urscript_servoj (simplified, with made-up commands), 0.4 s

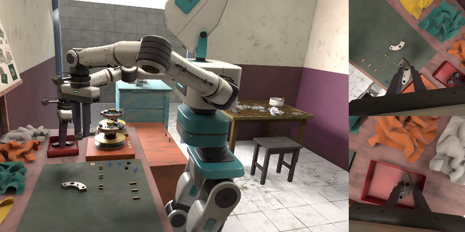R joints 91 4 -120 33 -66 68 8, 663 -124 868, 12 3 -99, 32 -95 1, 36. L joints 118 26 -118 80 -62 81 -79, 528 162 1027, 0 0 -100, 82 -57 0, 28. Torso joints 371. Base. Camera 389 1071 1368, -20 -94 -29, -98 19 7
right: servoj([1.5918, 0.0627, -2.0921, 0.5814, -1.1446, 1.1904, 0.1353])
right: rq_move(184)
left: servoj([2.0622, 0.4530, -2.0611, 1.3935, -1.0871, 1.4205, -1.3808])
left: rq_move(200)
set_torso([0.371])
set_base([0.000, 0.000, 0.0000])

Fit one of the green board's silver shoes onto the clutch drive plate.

right: servoj([1.6207, 0.0772, -2.0907, 0.6180, -1.1470, 1.1985, 0.1529])
left: servoj([2.0642, 0.4539, -2.0606, 1.3952, -1.0867, 1.4215, -1.3798])
left: rq_move(255)
set_base([0.000, 0.000, 0.0004])
